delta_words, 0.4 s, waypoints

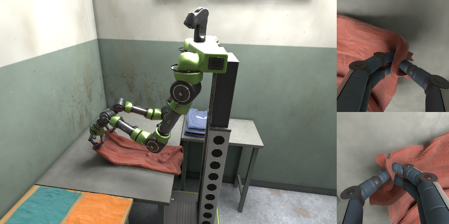R -410 816 1285, -9 100 1, 97 9 -24, 2, tips 0 -14 146, 12 6 147, -12 5 147. L -448 818 1102, -9 100 1, -100 -9 2, 2, tips 0 17 144, 12 -3 145, -12 -1 146. Base. Camera 1760, 1 46 89, 100 -2 0

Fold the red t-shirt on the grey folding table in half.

R right 29 up 45 near 3 tipleft 2 close 2t500532481i500475486m500476486 L right 28 up 45 near 4 tipleft 2 close 2t500473486i500521488m500522487 B500500500
